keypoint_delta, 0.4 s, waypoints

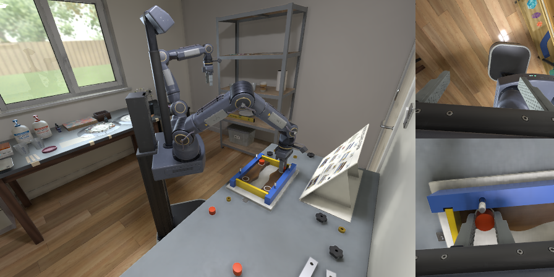R 357 599 810, 0 100 0, -67 0 -74, 28. L -4 239 1403, 0 100 0, 21 0 -98, 110. Base. Camera 653, -3 44 90, 100 6 0

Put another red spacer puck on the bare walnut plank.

R499503500511500511491500489 L500500500500500501500500501 B500500501
